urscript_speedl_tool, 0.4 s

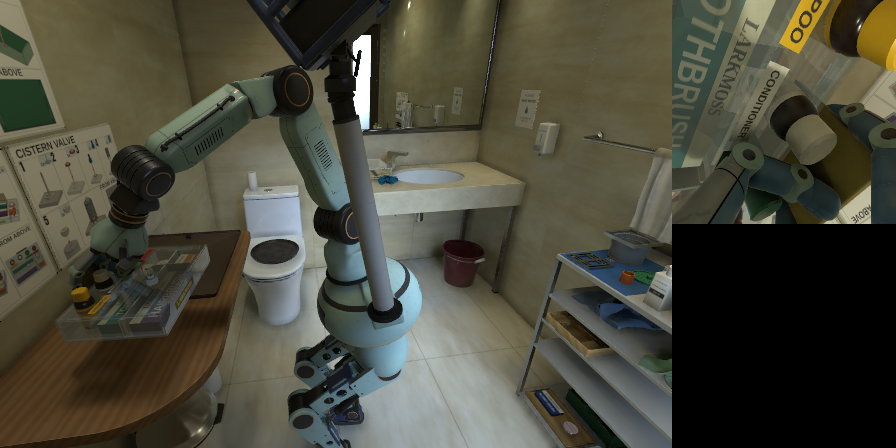R -469 353 534, -52 85 -4, -85 -52 -6, 57, tips 0 29 96, 33 23 148, -33 22 148. Base. Camera 516, -1 41 91, 100 2 0

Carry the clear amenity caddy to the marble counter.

speedl(in_tool([0.000, 0.001, -0.001, 0.00, 0.00, 0.00]), a=5)
rq_move(181)
set_thumb([0.000, 0.000, 0.000])
set_index([0.000, 0.000, 0.000])
set_middle([0.000, 0.000, 0.000])
set_base([-0.183, -0.003, -0.301])
